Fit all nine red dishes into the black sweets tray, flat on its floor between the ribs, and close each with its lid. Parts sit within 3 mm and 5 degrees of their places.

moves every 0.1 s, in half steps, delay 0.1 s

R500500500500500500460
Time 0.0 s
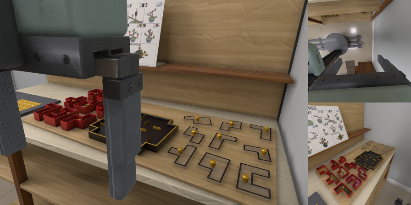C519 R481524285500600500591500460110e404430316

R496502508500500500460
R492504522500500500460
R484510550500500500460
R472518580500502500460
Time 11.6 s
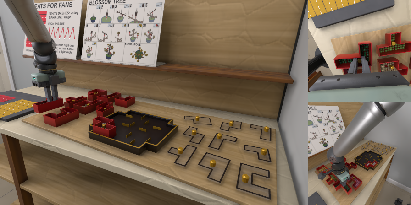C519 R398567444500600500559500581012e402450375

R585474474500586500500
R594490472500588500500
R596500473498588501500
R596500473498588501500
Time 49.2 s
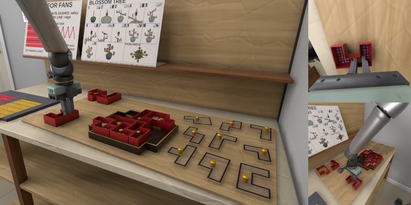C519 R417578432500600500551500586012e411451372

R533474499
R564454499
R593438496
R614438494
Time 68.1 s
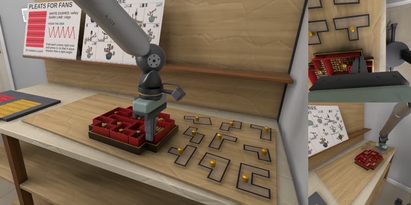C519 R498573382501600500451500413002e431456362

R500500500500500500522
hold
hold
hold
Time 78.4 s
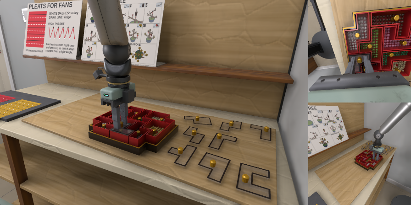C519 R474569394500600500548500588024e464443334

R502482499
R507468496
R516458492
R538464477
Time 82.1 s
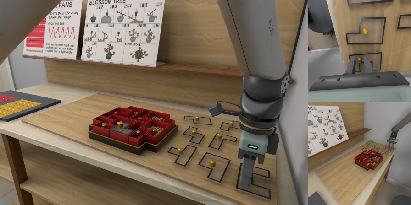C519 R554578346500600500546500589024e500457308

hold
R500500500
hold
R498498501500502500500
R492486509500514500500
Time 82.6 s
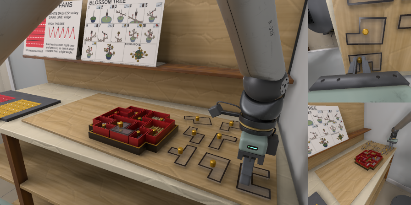C519 R554579346500600500546500589013e501457308

R482470522500530500500
R464448545500554500500
R448430563500576500500
R434428577500586500500
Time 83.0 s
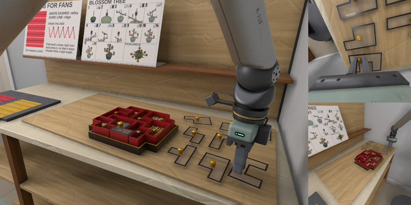C519 R549572351500600500566500575013e495452312

R428440585500590500500
R426464589498592501500
R426486589498590501500
R429496590500590500500
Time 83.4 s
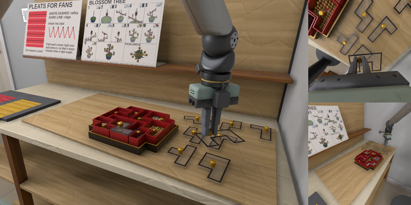C519 R534559369500600500598500518013e480445323

R429498590502592499500
R426500589503592500500
R426502589501590502500
R427504588501590502500
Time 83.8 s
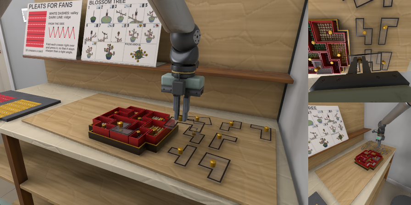C519 R518559389501600500587500451013e469445335

R426508589500592500500
R426510589500592500500
R426512589500592500500
R429514587502590499500
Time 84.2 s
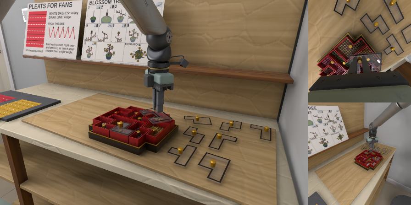C519 R502560408500600500535500406013e458450348

R434514583502588499500
R443512570501582502500
R458510553501568502500
R476506530502542499500
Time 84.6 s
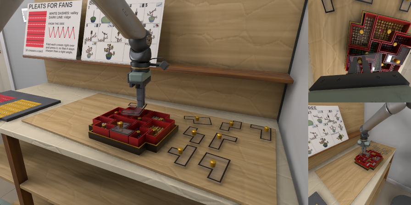C519 R487563426500600500470500405013e447457360

R489504512500518500500
R497502503500506500500
R502502499500502500500
hold
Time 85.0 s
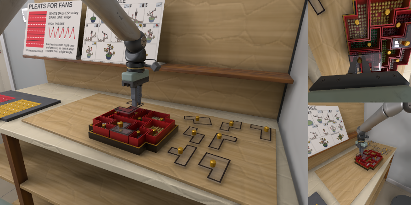C519 R484564430500600500452500413013e444460363

hold
hold
R500502500
R502506499500502500500
R502508499
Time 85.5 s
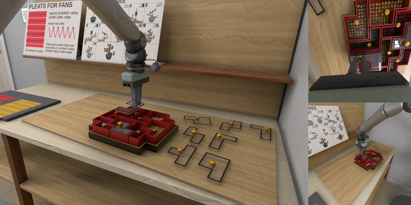C519 R484565430500600500451500413013e444460363

R502510499
R500512500
R500514500
R500512500
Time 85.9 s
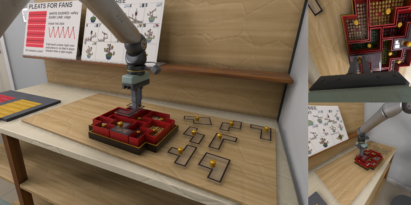C519 R484567430500600500451500413013e444461364

R500508500
R500504500
hold
hold
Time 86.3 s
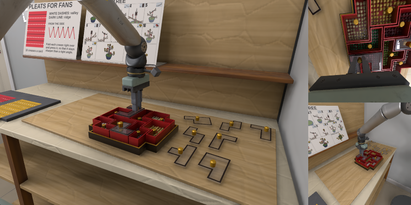C519 R484569430500600500451500413013e444462364

R500502500500500500514
R500502500500500500511
hold
hold
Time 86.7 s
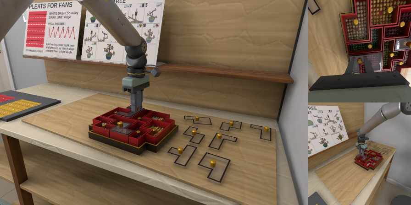C519 R484569430500600500451500413024e445462364

R500492500
R500482500
R506468501500498500500
R518458500500496500500
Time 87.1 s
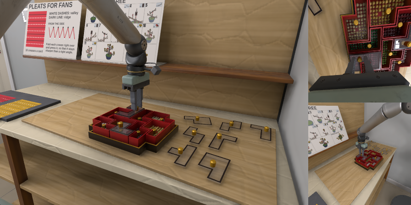C519 R484566430500600500451500413024e444461364

R543462501500492500500
R571480501500486500500
R594496501500482500500
R609500501500482500500
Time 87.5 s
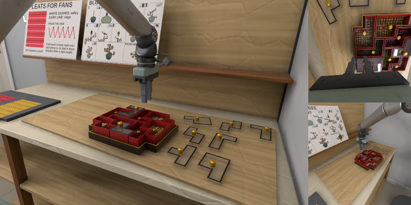C519 R496560430500600500458500409024e449460362

R615502501500482500500
R618510502500482500500
R615520501500482500500
R613530503502480499500
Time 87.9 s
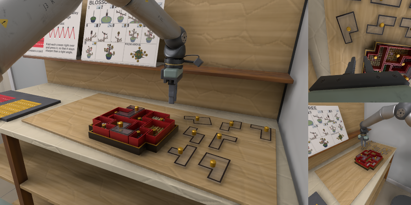C519 R521561430500600499471499404024e465470365

R599538501502482499500
R581540501500486500500
R552534501500490500500
R527524501502494499500
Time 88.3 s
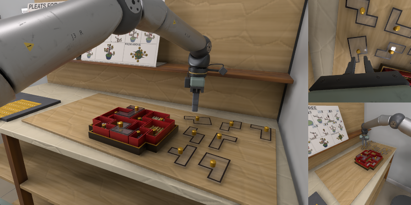C519 R541569431500600499483499401024e481487366

R508512501
hold
R500502500500500500500
hold
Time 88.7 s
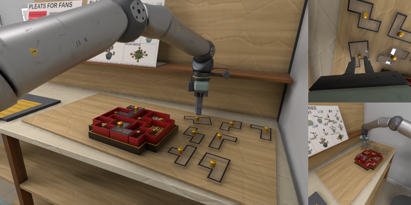C519 R543571431500600500485500401024e483491366

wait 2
R500510500
R500520500
R500526500
R500524500
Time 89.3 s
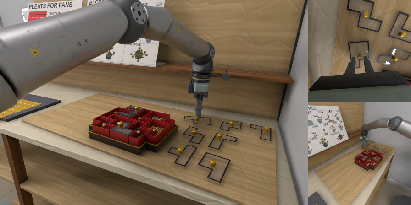C519 R543574431500600500485500401024e483492366

R500520500
R498514501
hold
R500502500500500500476
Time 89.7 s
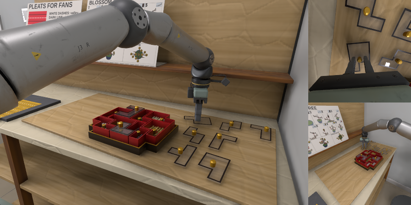C519 R543578431500600500485500401024e484494367

hold
hold
R500502500
R500500500500496500500
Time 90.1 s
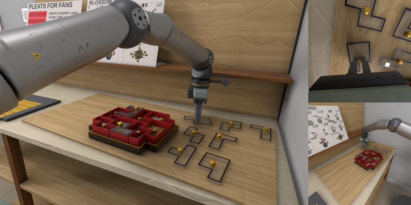C519 R543578431500600500485500401013e484494367

R496488498500486500500
R489472496500470500500
R478446492500446500500
R470430489500426500500
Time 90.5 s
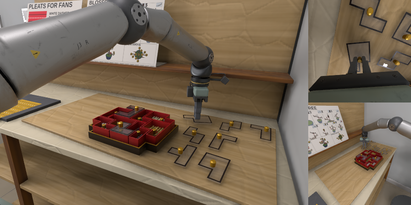C519 R542576430500600500497500400013e483491366

R463432486498416501500
R460448483498412501500
R459472482500412500500
R456488482500410500500
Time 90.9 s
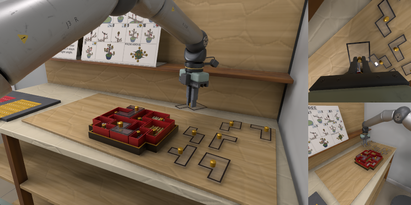C519 R534562427500600500555500417013e479476361

R456498484498410501500
R459500485498412501500
R458500483500412500500
R458502483500410500500
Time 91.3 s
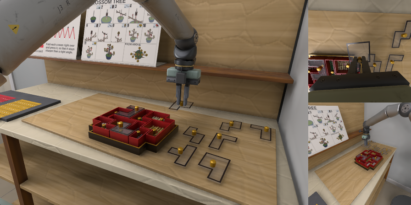C519 R525561424500600500595500470013e477467355

R458504483500410500500
R458508483500412500500
R458508483500412500500
R462510485500412500500
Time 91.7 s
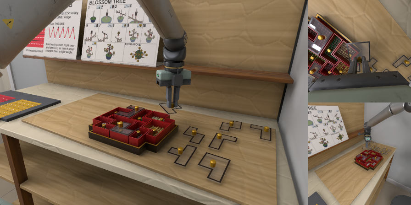C519 R515562420500600500593500537013e477461350

R469510487500420500500
R477508491500434500500
R485504494500460500500
R493504498500484500500
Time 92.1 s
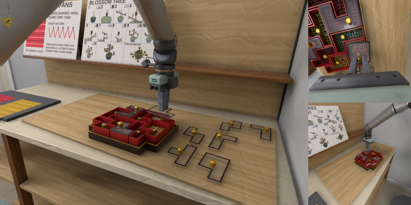C519 R508564417500600500556500583013e478458346

R497502500
R500502500500498500500
hold
hold
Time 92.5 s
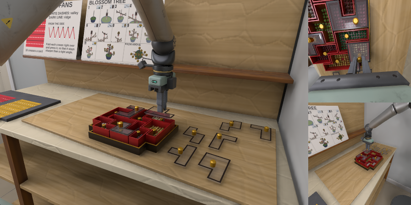C519 R507564417500600500549500587013e478458345

hold
R500506500
R502512499
R502516499
R500514500
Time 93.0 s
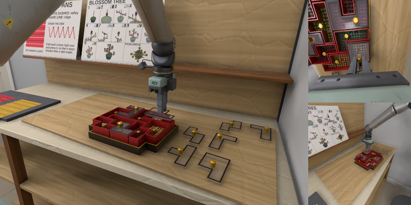C519 R507566417500600500549500587013e479458346

R500512500
R500508500
R500504500
hold
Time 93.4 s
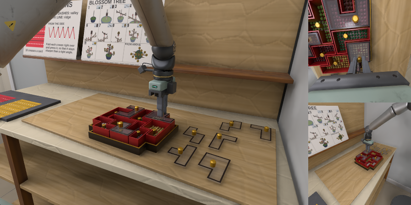C519 R508568417500600500549500587013e479459346

hold
R500502500500500500514
R500502500500500500511
hold
hold
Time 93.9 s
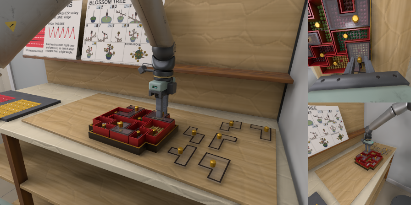C519 R508569417500600500549500587025e480460347

R500494500
R500482500
R507472502500504500500
R520466502501512502500
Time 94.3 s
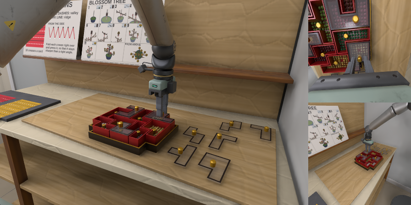C519 R507567417500600500549500587024e479459346

R545474502502524506500
R578488503505538509500
R606498506508546509500
R619500506509550508500
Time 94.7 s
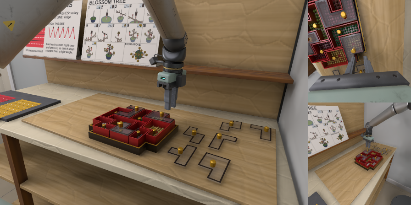C519 R518562417497600502564500577024e483461345

R624504507511550507500
R628508508511550507500
R627516507512552505500
R624526507513552503500
